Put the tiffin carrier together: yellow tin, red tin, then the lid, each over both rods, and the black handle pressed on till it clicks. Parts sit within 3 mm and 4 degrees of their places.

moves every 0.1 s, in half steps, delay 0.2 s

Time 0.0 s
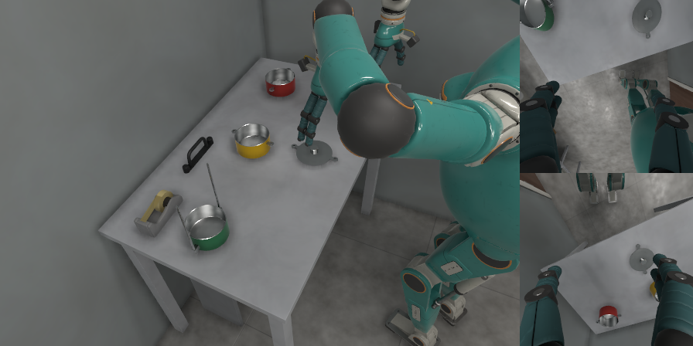C546 R569656488500600500423500436126t500425646i512574647m488574647e629601532 L522640420500600499577501564126t500575645i512426647m488426647e526580346

hold
B501501503
B503502510
B506505521
B508507531
B511510541
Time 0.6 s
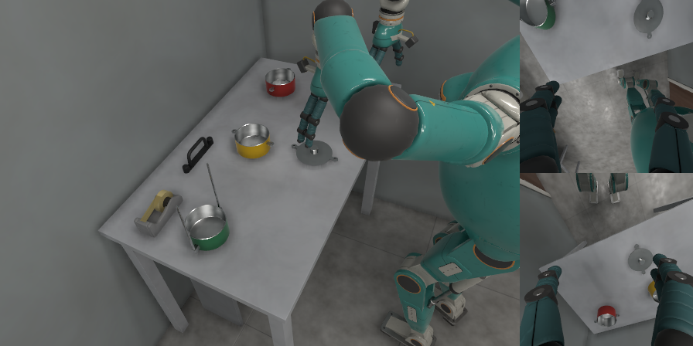C546 R567656487500600500424500435126t500425646i512574647m488574647e627601532 L521640418499600499575501566126t500575645i512426647m488426647e526580345

B513512550
B515514559
B517515565
B519517570
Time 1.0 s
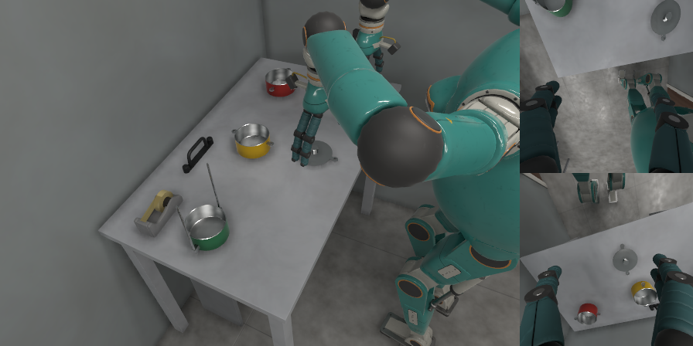C546 R549656477500600500435500424126t500425646i512574647m488574647e601601531 L515640402500600499564501577126t500575645i512426647m488426647e532580329

B520518574
B520519578
B520519580
B520519580
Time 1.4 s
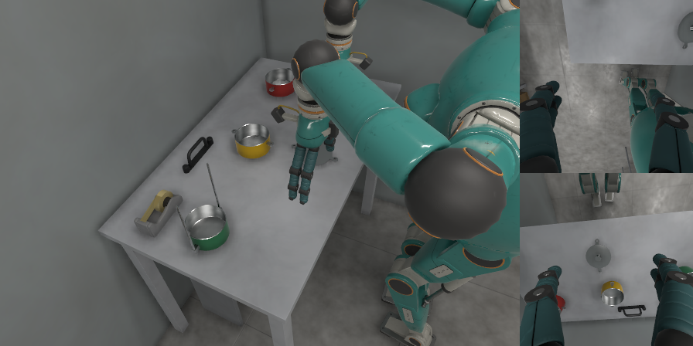C546 R530656461501600500451500413126t500425646i512574647m488574647e575601525 L510640381500600499548501588126t500575645i512426647m488426647e539580315

B520519580
B520519578
B519518574
B518516567
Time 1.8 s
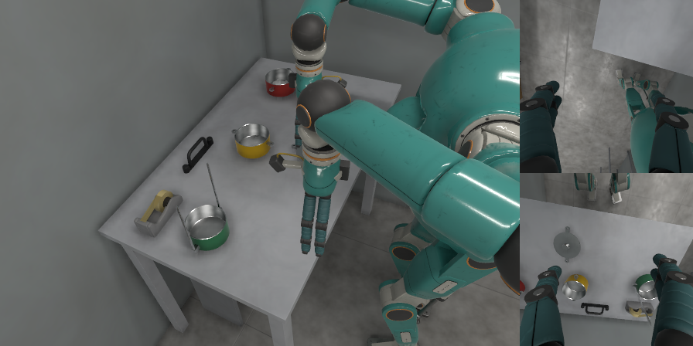C546 R511656436501600500473500404126t500425646i512574647m488574647e540601509 L511640354500600499526501597126t500575645i512426647m488426647e555580297

B516514561
B514513554
B512511546
B510508536
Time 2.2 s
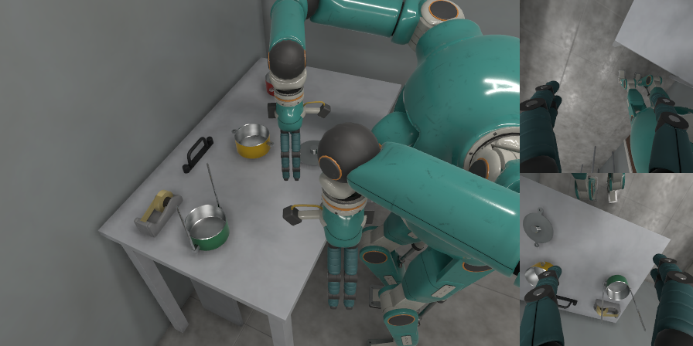C546 R500656413501600500493500400126t500425646i512574647m488574647e513601489 L517640332500600499506501600126t500575645i512426647m488426647e572580285

B507506527
B504504516
hold
hold
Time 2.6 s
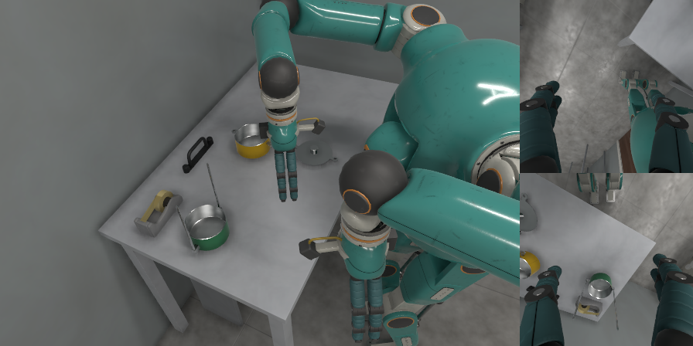C546 R496656400501600500503500400126t500425646i512574647m488574647e500601475 L521640321500600499496501600126t500575645i512426647m488426647e582580279

hold
hold
hold
R499502501
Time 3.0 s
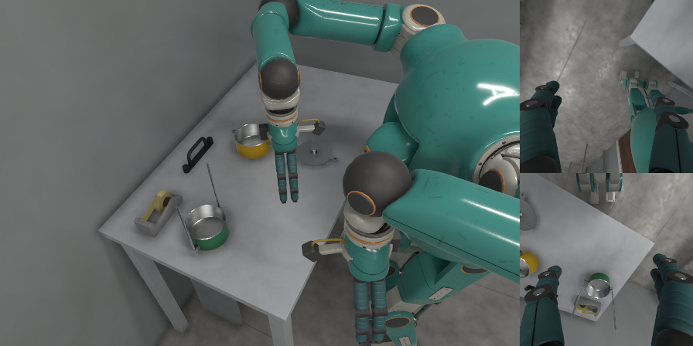C546 R496656400500600500503500400126t500425646i512574647m488574647e499601474 L522640321500600499496501600126t500575645i512426647m488426647e583580279

R495508517
R490518537500498500500
R483530560500494500500
R478540580500492500500
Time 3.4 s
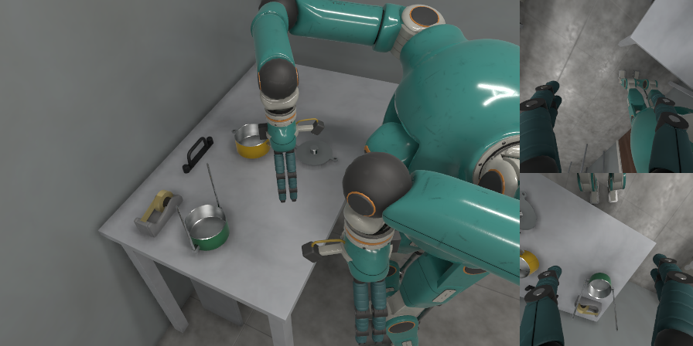C546 R496657402501600500504500400126t500425646i512574647m488574647e499601476 L522640321500600499496501600126t500575645i512426647m488426647e583580279

R475544590500492500500
R475544593500490500500
R476544592500488500500e529518581
R476546592500488500500e535516578
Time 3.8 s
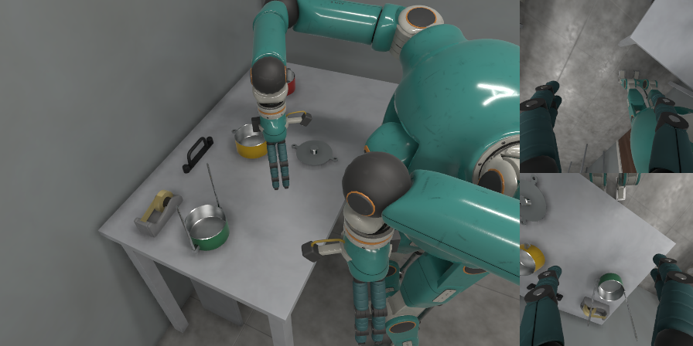C546 R491666419501600500509500400126t500425646i512574647m488574647e501607491 L521640321500600499496501600126t500575645i512426647m488426647e583580279

R475546590500490500500
R473544592501488501500
R475546590500488500500
R475546590500488500500
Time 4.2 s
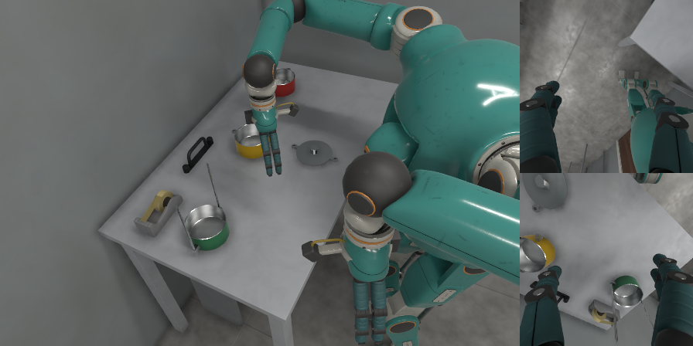C546 R485676439501600499518499402126t500425646i512574647m488574647e508611508 L521640321500600499496501600126t500575645i512426647m488426647e583580279

R475544590500488500500
R475544590501488501500
R476546592501488501500e539504538
R475546590500490500500
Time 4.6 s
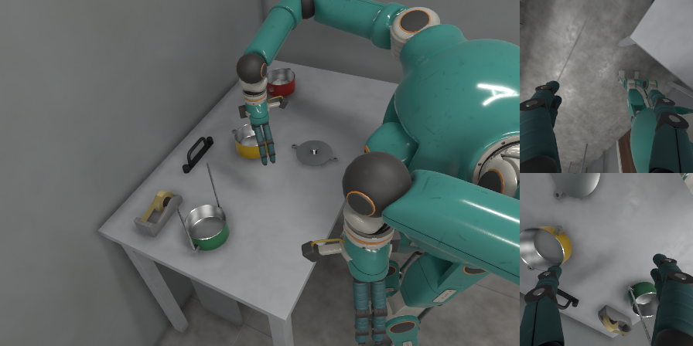C546 R480685459501600499527499404126t500425646i512574647m488574647e517615521 L521640321500600499496501600126t500575645i512426647m488426647e583580279

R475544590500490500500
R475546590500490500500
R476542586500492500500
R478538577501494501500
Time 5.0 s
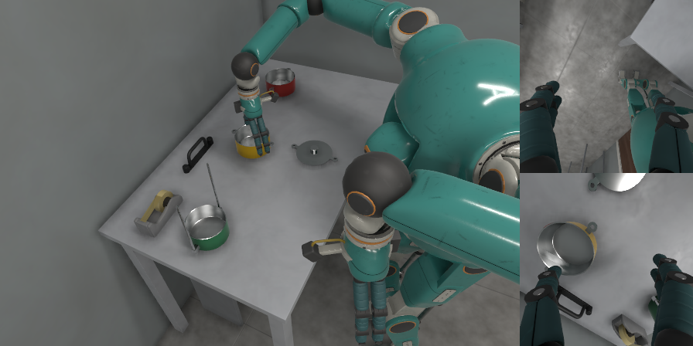C546 R475695479501600500535499406126t500425646i512574647m488574647e525617529 L521640321500600499496501600126t500575645i512426647m488426647e583579279

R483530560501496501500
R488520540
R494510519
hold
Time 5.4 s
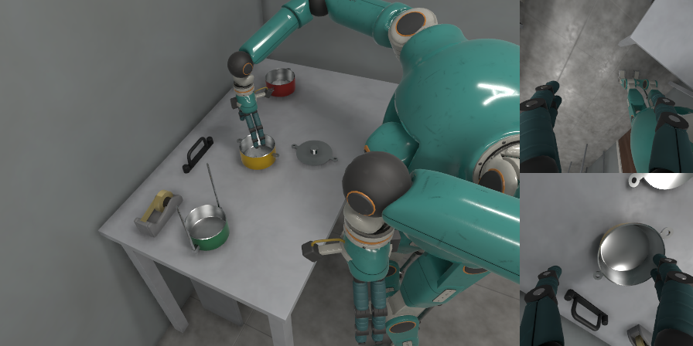C546 R470703495501600500539500408126t500425646i512574647m488574647e530620532 L521640321500600499496501600126t500575645i512426647m488426647e583580279

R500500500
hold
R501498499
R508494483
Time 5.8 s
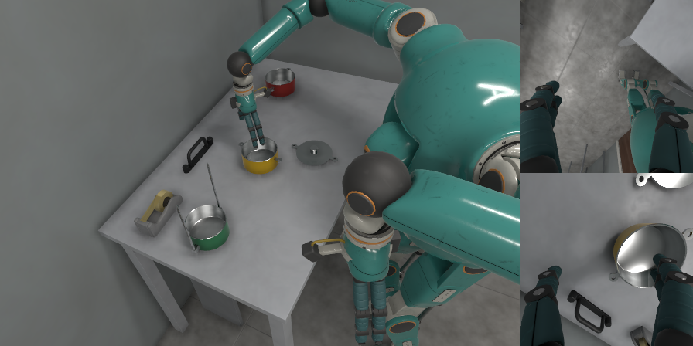C546 R470704496501600500539500408126t500425646i512574647m488574647e530620532 L521640321500600499496501600126t500575645i512426647m488426647e583579279

R515488462500504500500
R524488438500506500500e488492492
R529494426500508500500e482496487
R525506437500506500500
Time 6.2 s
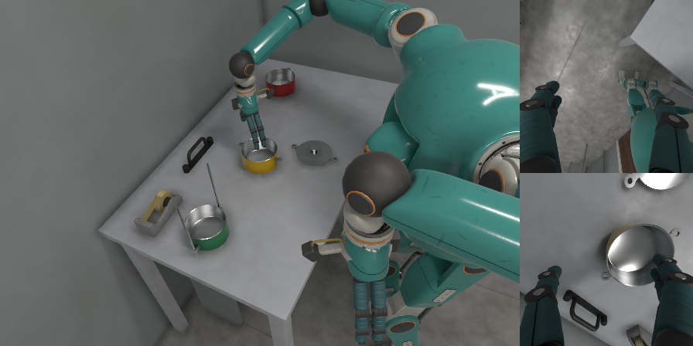C546 R472702490501600500537500407126t500425646i512574647m488574647e529620532 L521640321500600499496501600126t500575645i512426647m488426647e583579279

R515514460
R508514480
hold
hold
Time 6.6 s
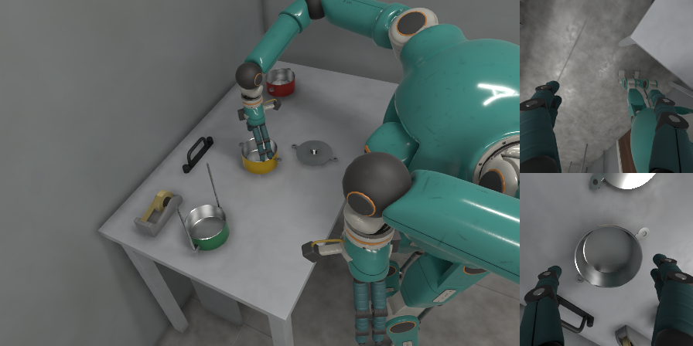C546 R477704479500600500534500406126t500425646i512574647m488574647e526620529 L522640321500600499496501600126t500575645i512426647m488426647e583580279

hold
R500512500500502500500
R500526500
R500532500
R497530500
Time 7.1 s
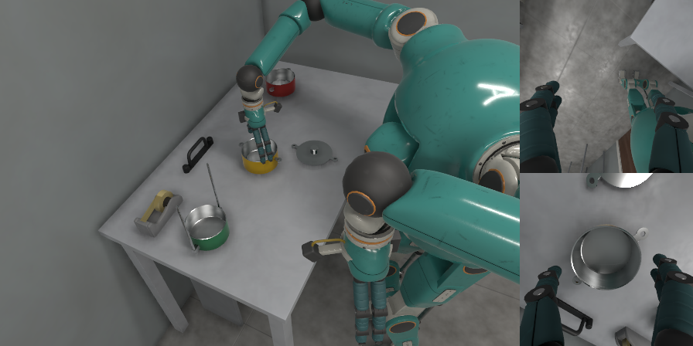C546 R477705478500600500533500406126t500425646i512574647m488574647e526621529 L522640321500600499496501600126t500575645i512426647m488426647e583580279

R499526501
R500520500
R500510500
R500504500
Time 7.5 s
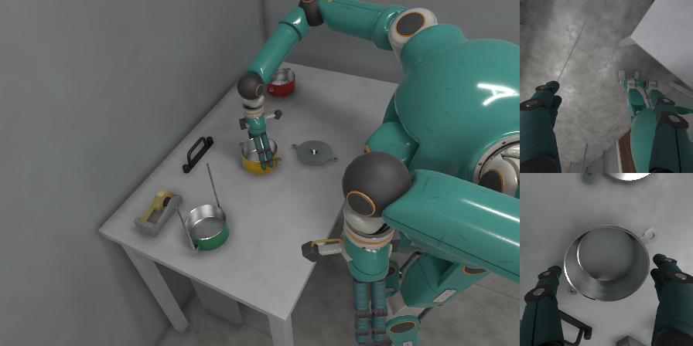C546 R477712478501600500533500406126t500425646i512574647m488574647e525625528 L521640321500600499496501600126t500575645i512426647m488426647e583580279

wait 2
Rt500508500i500492500m500492500
Rt500512500i500488500m500488500
Rt500511500i500489500m500489500
Rt500500501i500501500m500501500
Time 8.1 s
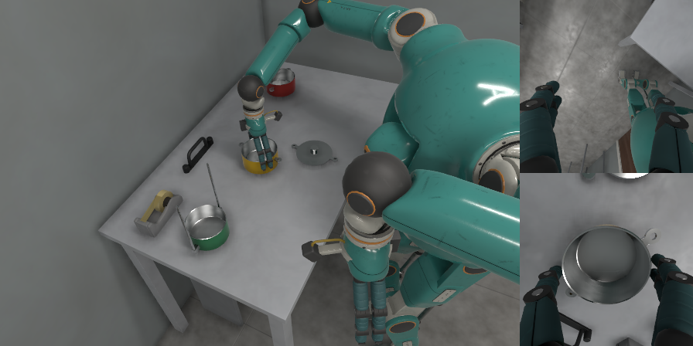C546 R477712478500600500533500406122t500430646i512569647m488569647e525625528 L521640321500600499496501600126t500575645i512426647m488426647e583580279

Rt500506503i500497502m500497502
Rt500513504i500491503m500491503
Rt500518502i500486502m500486502
hold
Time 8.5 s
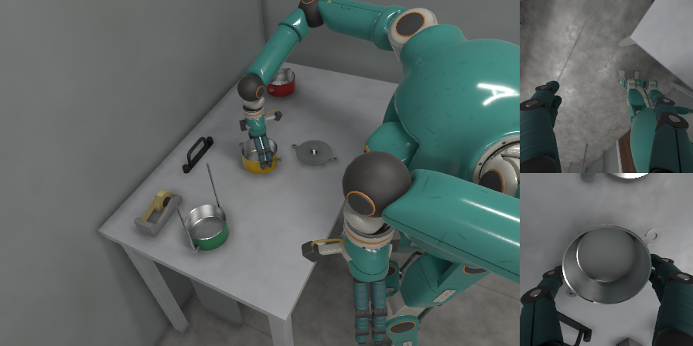C546 R477712478500600500533500406113t500435647i512565648m488564648e525625528 L521640321500600499496501600126t500575645i512426647m488426647e583580279

R500492497
R498474496i500487502
R492450488500506500500
R485426475500518500500
R480414463500528500500
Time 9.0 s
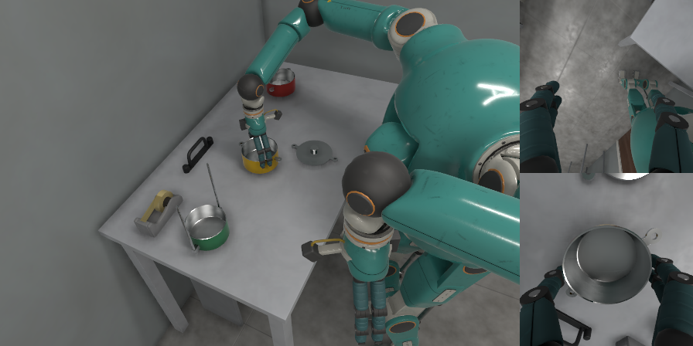C546 R477710478501600500533500406110t500436647i512564647m488563648e525624528 L521640321500600499496501600126t500575645i512426647m488426647e583580279

R477410457500534500500e473464476
R475414456501538499500e472464472
R475420459501540499500e472470469
R475424459500538500500e474472469
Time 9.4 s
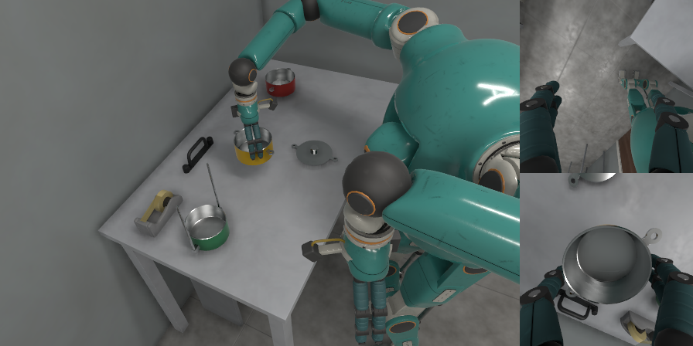C546 R473693471500600500515500401110t500436647i512564647m488563648e521618525 L521640321500600499496501600126t500575645i512426647m488426647e583580279

R475428459500538500500
R477430457500538500500
R477436457500538500500
R474436455500538500500
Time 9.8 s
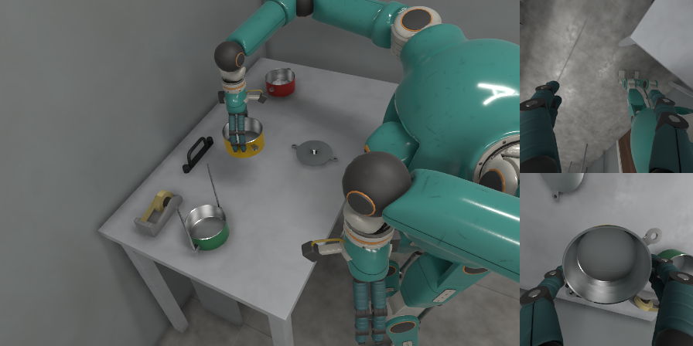C546 R467676462501600501486501401110t500436647i512564647m488563648e515612518 L521640321500600499496501600126t500575645i512426647m488426647e583579279

R472438453500538500500
R471442449500538500500
R469448445500538500500
R466456439500538500500
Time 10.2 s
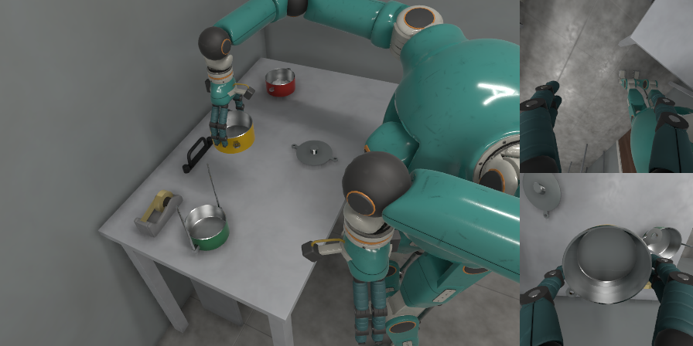C546 R461661451501600501455501411110t500436647i512564647m488563648e508606506 L521640321500600499496501600126t500575645i512426647m488426647e583579279

R461464432499538501500e471478425
R458478424499538501500e472482415
R454490417500538500500
R454504414500536500500
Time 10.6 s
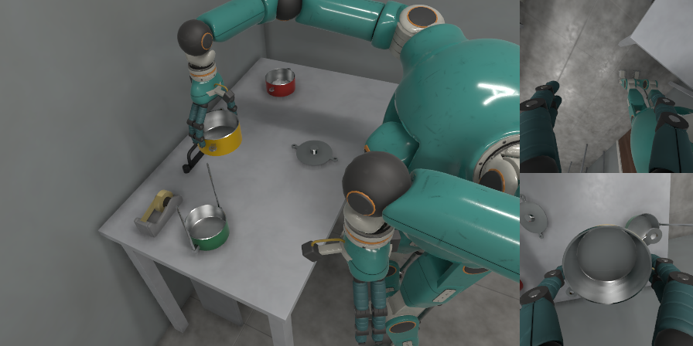C546 R453652437501600500431501427110t500436647i512564647m488563648e502601489 L521640321500600499496501600126t500575645i512426647m488426647e583579279

R455514419501532501500
R461516432500524503500
R472512450
R483506474
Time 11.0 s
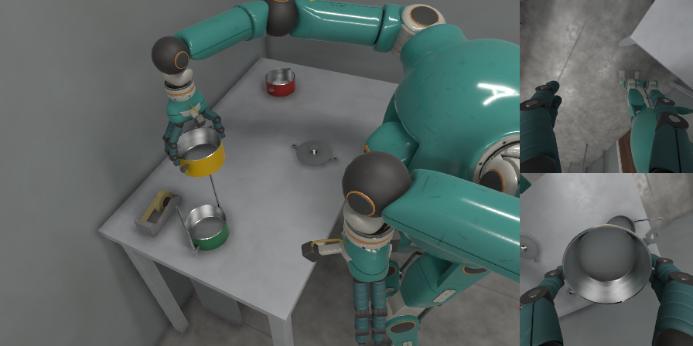C546 R444653421501600501416502445110t500436647i512564647m488563648e498603471 L521640321500600499496501600126t500575645i512426647m488426647e583579279

R492504490500500500500
hold
hold
hold
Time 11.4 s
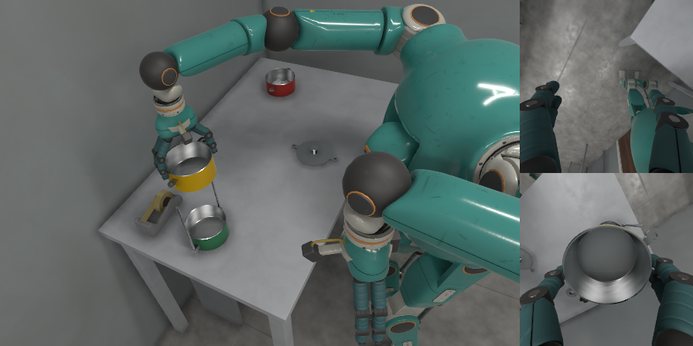C546 R440655414501600500414501449110t500436647i512564647m488563648e498604460 L521640321500600499496501600126t500575645i512426647m488426647e583579279

R498514490500500503500
R495532482
R496552483
R498558490
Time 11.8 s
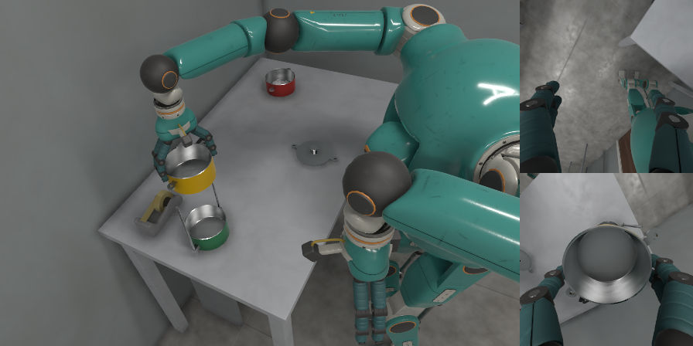C546 R440657413500600500414500449110t500436647i512564647m488563648e498605460 L522640321500600499496501600126t500575645i512426647m488426647e583579279

R498552496
R499536499499500501500
R500532500
R500536500e499512504
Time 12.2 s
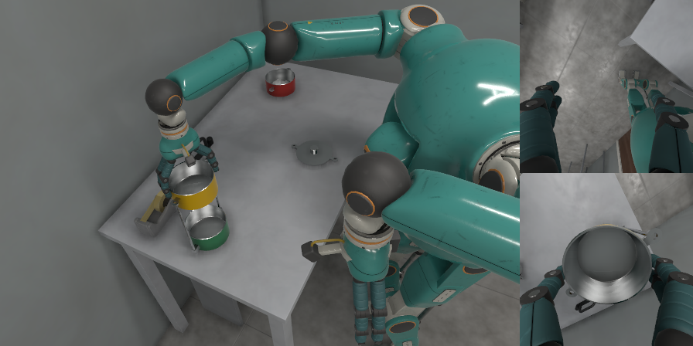C546 R439669411499600500414500449110t500436647i512564647m488563648e497612459 L521640321500600499496501600126t500575645i512426647m488426647e583579279

R500554500e497522500
R500570500e499534499
R500578500e498542496
R499576499e501542493
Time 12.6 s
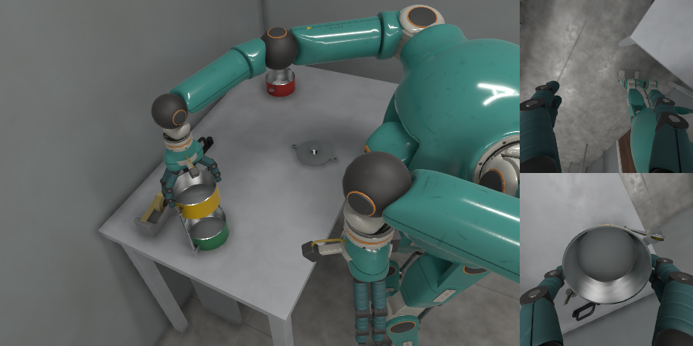C546 R440681411499600500414500449110t500436647i512564647m488563648e497617459 L521640321501600499496501600126t500575645i512426647m488426647e583579279

R500568500e501538490
R500556500e504532490
R499540501e502522491
R499524499e500514494
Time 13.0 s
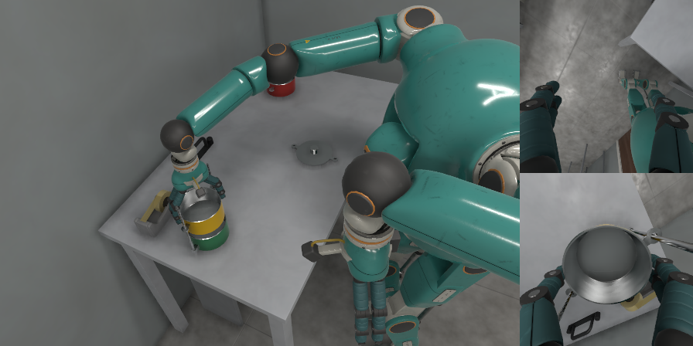C546 R439696411499600500414500449110t500436647i512564647m488563648e497625457 L521640321500600499496501600126t500575645i512426647m488426647e583579279

R500510500
hold
hold
R500504500t500512502i500490502m500491502
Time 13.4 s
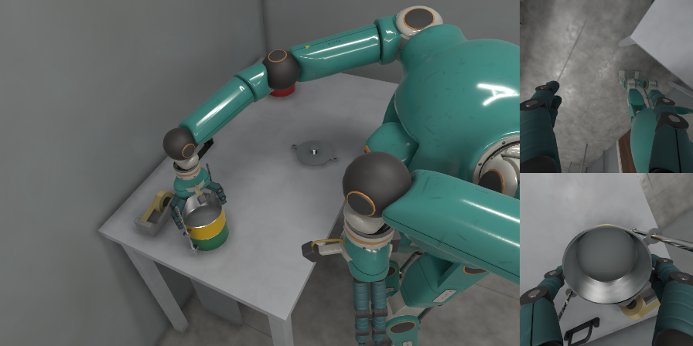C546 R439699411499600500414499449110t500436647i512564647m488563647e498627456 L522640321500600499496501600126t500575645i512426647m488426647e583580279

Rt500504501i500497501m500497501
Rt500499500i500501500m500501500
Rt500498500i500502500m500502500
Rt500497500i500503500m500503500
R500494500t500496500i500504500m500504500
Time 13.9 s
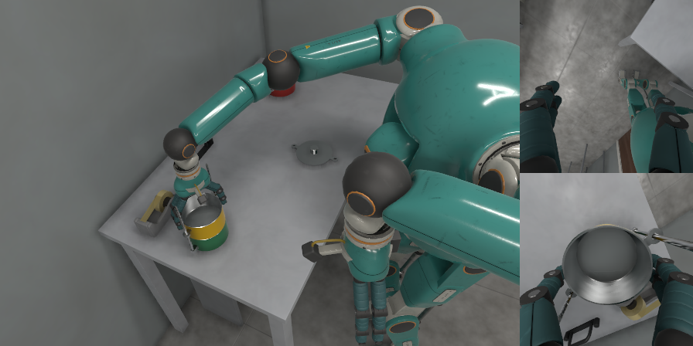C546 R439699411499600500414499449113t500435647i512566647m488565647e498627456 L522640321501600499496501600126t500575645i512426647m488426647e583580279

R500478500t500492500i500506500m500506500
R500458500t500493499m500505500
R500432500
R500408500i500501500m500501500
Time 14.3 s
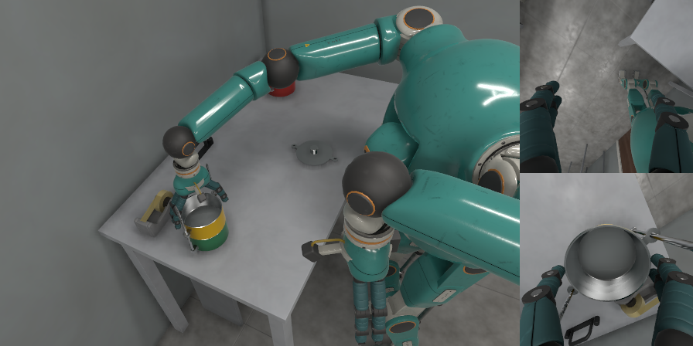C546 R439696411499600500414499449126t500428647i512572647m488572647e497627457 L521640321500600499496501600126t500575645i512426647m488426647e583580279

R500398500
R501404501t500499500
R503428508e500456508
R507458520
